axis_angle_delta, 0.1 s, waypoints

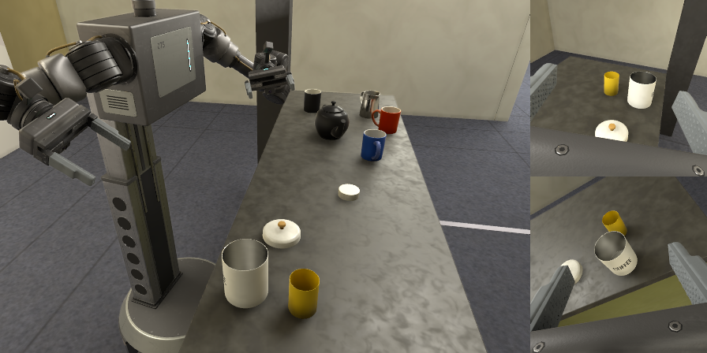R 325 -535 354, 84 12 -52, 3 -98 -19, 90. L 442 -5 334, 44 -90 -7, -89 -42 -17, 110. Camera 777 -965 651, -30 81 -51, 94 35 0

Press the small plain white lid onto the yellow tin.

right position: 3.8 -0.4 -4.1; rotation: -0.32 0.93 -0.16 9.3
left position: 0.0 0.0 0.0
